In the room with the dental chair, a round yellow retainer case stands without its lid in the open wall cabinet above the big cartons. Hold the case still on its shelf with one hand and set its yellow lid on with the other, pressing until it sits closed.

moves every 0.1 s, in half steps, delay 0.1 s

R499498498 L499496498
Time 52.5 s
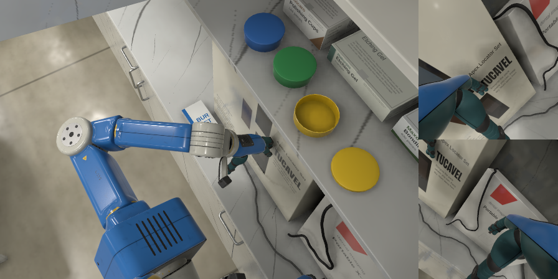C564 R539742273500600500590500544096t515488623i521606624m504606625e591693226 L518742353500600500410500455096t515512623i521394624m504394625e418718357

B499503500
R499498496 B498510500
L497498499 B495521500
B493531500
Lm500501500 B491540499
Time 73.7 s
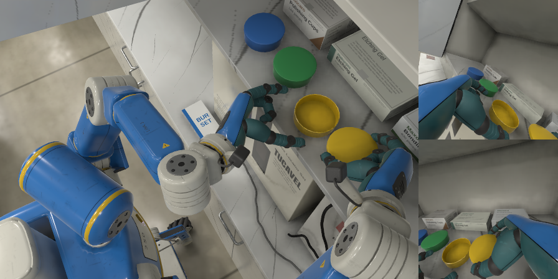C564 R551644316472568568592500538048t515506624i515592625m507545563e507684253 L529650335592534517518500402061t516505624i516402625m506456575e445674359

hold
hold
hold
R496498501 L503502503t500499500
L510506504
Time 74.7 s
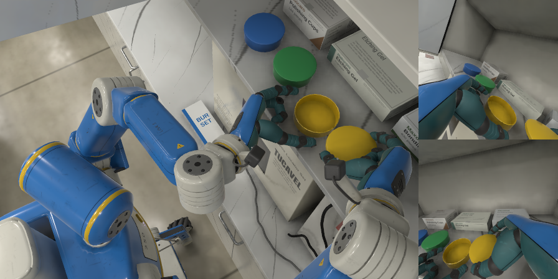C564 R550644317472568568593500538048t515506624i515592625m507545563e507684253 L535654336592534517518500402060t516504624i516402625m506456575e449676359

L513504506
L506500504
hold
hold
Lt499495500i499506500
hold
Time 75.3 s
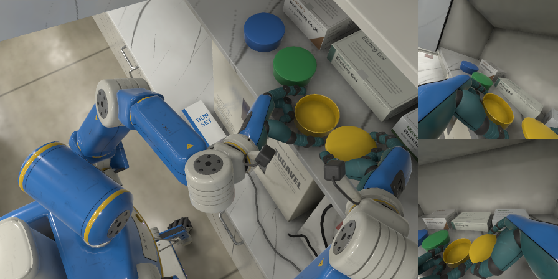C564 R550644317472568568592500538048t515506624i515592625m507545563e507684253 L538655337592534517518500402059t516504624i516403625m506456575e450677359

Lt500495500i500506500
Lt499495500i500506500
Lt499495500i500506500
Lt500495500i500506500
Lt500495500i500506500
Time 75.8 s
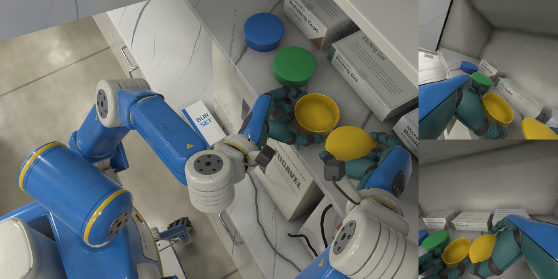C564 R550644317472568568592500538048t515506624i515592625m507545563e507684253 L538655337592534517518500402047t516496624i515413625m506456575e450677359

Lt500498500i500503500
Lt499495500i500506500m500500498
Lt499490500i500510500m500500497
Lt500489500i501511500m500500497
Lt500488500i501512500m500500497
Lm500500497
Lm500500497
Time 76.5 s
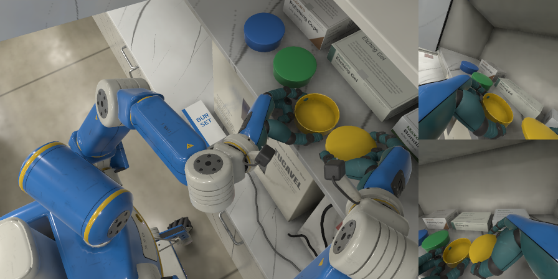C564 R550644317472568568592500538048t515506624i515592625m507545563e507684253 L538655337592534517518500402044t516495624i516415625m506456570e450677359

Lm501500497
hold
R491496510 Lt500488500m500500497
R483496528
R475496546503500501500 Lm500500497
R469498558 L496498501
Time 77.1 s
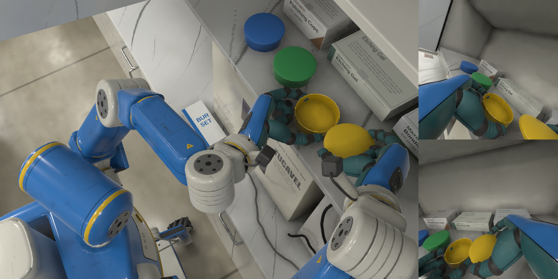C564 R549644319472568568592500538048t515506624i515592625m507545563e506684253 L538655337592534517518500402044t516495624i516415626m506456566e450677359

R467502563505500502500
R468508565505498502500 Lm500499498
R472514554505498502500
R480518540505500502500
R485518523e507512476
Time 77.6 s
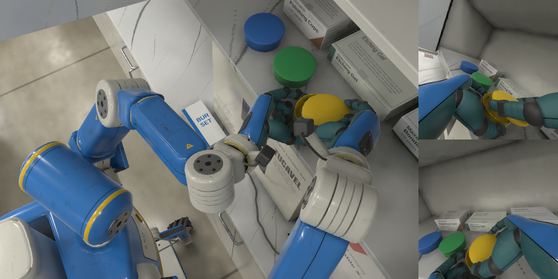C564 R542646334470565570592500539048t515506624i515592625m507545563e508685254 L538655337592534517518500402045t516495624i516415626m506455563e451677359

R493516509504500500500e506508478
R496512501
R498508501
R496504501t501506500i500494500
Rt499500500i500499500
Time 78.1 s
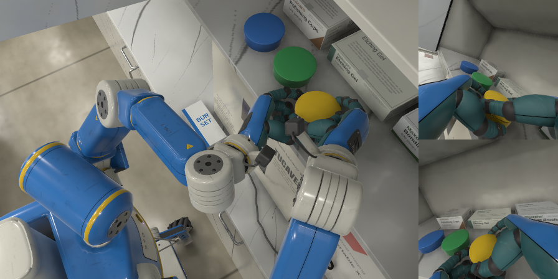C564 R541650336470563572592500538048t516506624i515592625m507545563e510688249 L538655337592534517518500402045t516495624i516415626m506455562e450677359

Rt499498500i500502500 L496498501
Rt499495500i500503500
Rt499491500i500504500m500499503
Rt499489499i500504500m500499506
Rt499488499i500499500m500500506
Rt498488499m500500506
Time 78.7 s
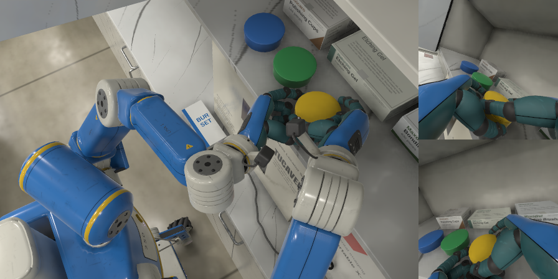C564 R541650336470563572592500538053t516503625i515599625m507544567e510688249 L537655337593534517518500402045t516495624i516415626m506455561e450677359

Rt498488498m500499505
Rt498487498m500499504
R493498503m500500503
R495494504t498490497
R499488503
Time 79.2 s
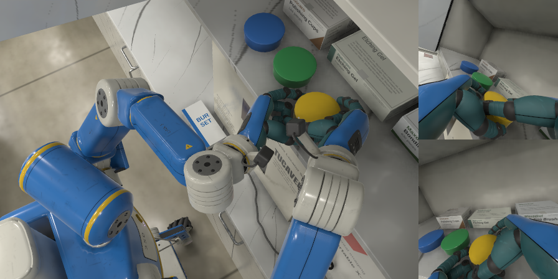C564 R541650336470563572592500539062t515492624i515596625m507544573e510687249 L538655337593534517518500402045t516495624i516415626m506455562e450677359

R499480503505500502500t499501499
R500478500508500503500t501515501i500487500
R500484500508500503500t501519502
R500492500t501517501i500488500
Rt500513501
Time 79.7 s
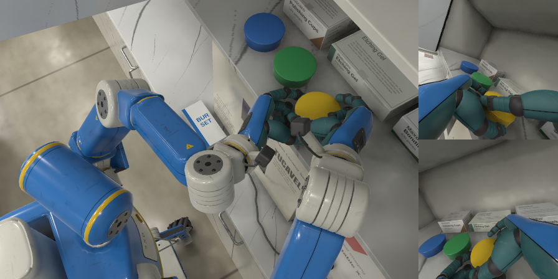C564 R542646336469559574592500539045t515505624i515584625m507544574e510687250 L538655337592534517518500402045t516495624i516415626m506455562e450677359

Rt500500501
Rt501503500i501493500m500500498
Rt500502500i500498500m500499500
Rt500502499
Ri500501500m500500501
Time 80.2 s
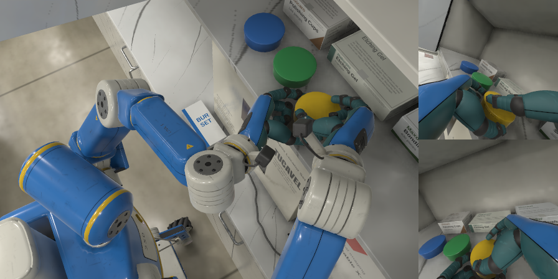C564 R542646336469559574592500539033t515512625i515577625m507543574e510687250 L538655337592534517518500402045t516495624i516415626m506455562e450677359

R496502501t500502500i500501500
R497508503
R497512503
R496514501
R497520503
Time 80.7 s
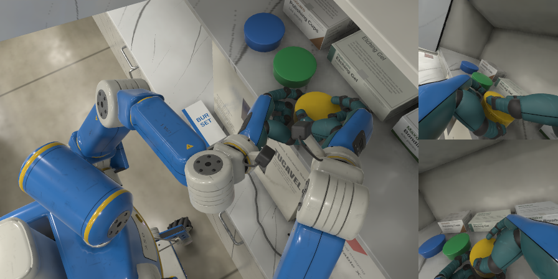C564 R541648336469558575592500539032t517515624i516579625m507544574e511688248 L538655337592534517518500402045t516495624i516415626m506455562e451677359

R500524504t498500500
R500522506t496500500i498499500
hold
Rt495501500
R502518510t496505499i498494499m500500498
R502506510t496507499i498492499m500500497
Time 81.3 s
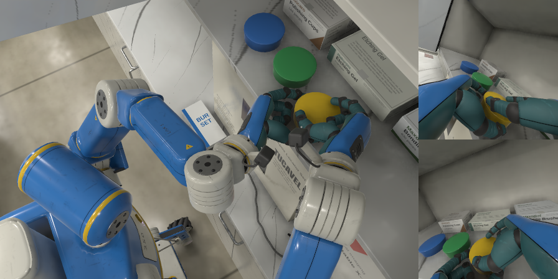C564 R541648336469557576592498539031t520516624i518581626m507544574e511689246 L538655337592534517518500402045t516495624i516415626m506455562e451677359

R502496510m500500497
R501488508m500500497
R498484505t497503500m500500497
R496486501t498499500i499499500m500500497
Rt499493501i499505501m500500505
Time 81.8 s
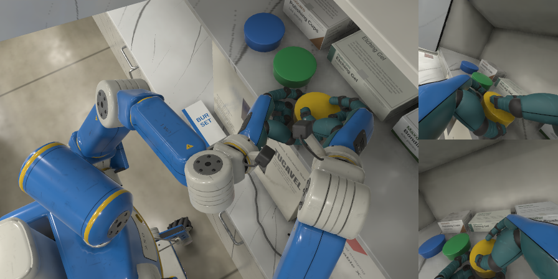C564 R542646337468559574592500539022t516522624i516573625m507544569e510687251 L538655337592534517518500402045t516495624i516415626m506455562e450677359

R496496501
hold
Rt500498500
R497494497t500490500i500510500 Lt500494500i500506500
R499488487t500482500i500519500 Lt500499500i500500501
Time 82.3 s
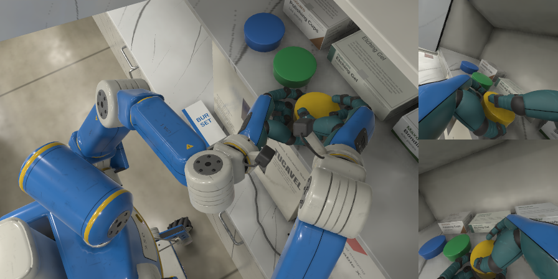C564 R542646336469559574592500539032t515515625i515579626m507544575e510687251 L538655337592534517518500402045t516495624i516415626m506455562e450677359

R501482476 Lt500502500i500498500
R500480468i500508499 Lt500504500i500496500
R498482462 L489496500t500510500i500490499m500500502
R497484460 L475492497t499509500i500490500m500503505
R494486459 L458488493t499503500m500501508e478488504
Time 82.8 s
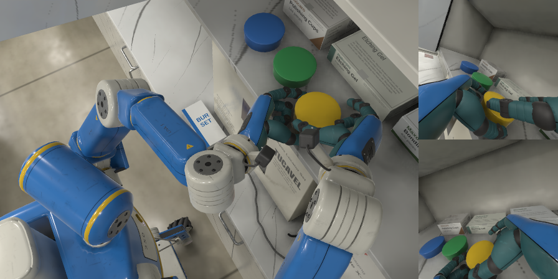C564 R543643330468559574592500539058t515497625i515596625m507544575e509686250 L537655337592534517518500402053t516500625i516409626m506455563e450677359

R490486459 L449484490m500500507e471484503
R487488458 L444480490i500501500m500499506
R490490459 L443480486m500500504
R492494462 L450482488
R494496470 L461484490
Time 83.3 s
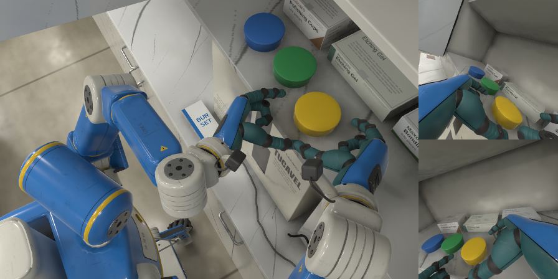C564 R542640320469559574592500539058t515497625i515597625m507544575e507686246 L526651334593534517518500402058t515503625i516404626m506456573e444674360

R493496481 L474488495
hold
L492496501
R497498503
L496498501
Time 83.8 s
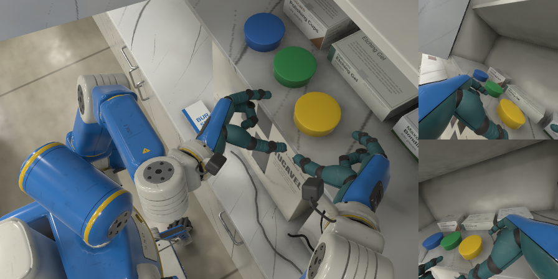C564 R541640315468559574592500539058t515497625i515597625m507544575e507686243 L521649332592534517518500402058t515503625i516404626m506456574e441673359

hold
hold
hold
hold
hold
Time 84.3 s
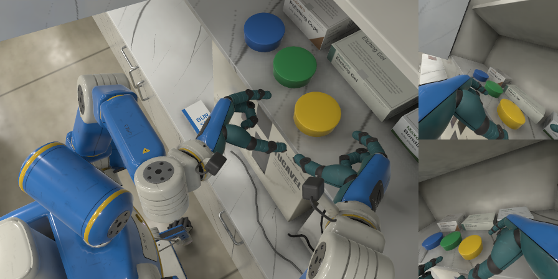C564 R541640315468559574592500539058t515497625i515597625m507544575e507686243 L521649332592534517518500402058t515503625i516404626m506456574e442673359

hold
hold
hold
hold
hold
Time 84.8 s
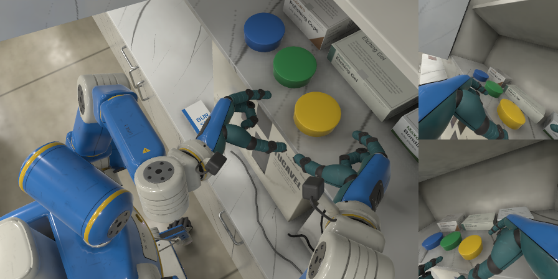C564 R541640315468559574592500539058t515497625i515597625m507544575e507686243 L521649332592534517518500402058t515503625i516404626m506456574e442673359

done
